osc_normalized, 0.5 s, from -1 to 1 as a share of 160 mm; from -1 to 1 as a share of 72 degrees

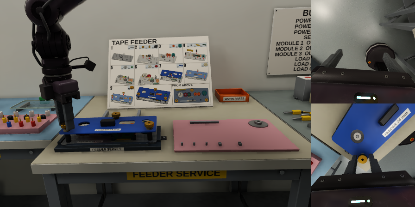R 550 6 73, 0 0 -100, -100 7 0, 32. L 485 356 158, 0 0 -100, 0 -100 0, 110. Base. Camera -14 278 307, 63 -71 -31, -76 -65 -4

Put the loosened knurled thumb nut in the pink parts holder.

[0.007, 0.001, -0.009, -0.001, 0.001, -0.737, 0.41, 0.002, 0.002, -0.002, 0.000, 0.000, 0.000, -1.00, 0.000, 0.000, 0.000]
